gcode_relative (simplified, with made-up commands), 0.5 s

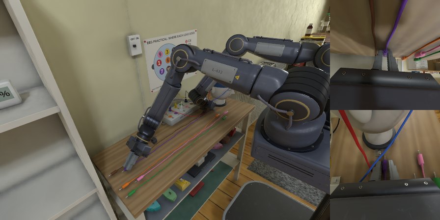R 519 -128 15, 1 -75 -67, -100 -1 0, 18. L 518 513 16, -1 75 -67, -100 -1 1, 12. Base. Camera -1 703 577, 66 -56 -50, -68 -73 -9

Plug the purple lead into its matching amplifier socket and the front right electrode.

T1 G91 G1 X0.0 Y0.0 Z0.0 A0.0 B0.0 C0.0 S0.0
T2 G91 G1 X0.0 Y-0.4 Z0.0 A0.0 B0.0 C0.0 S0.3
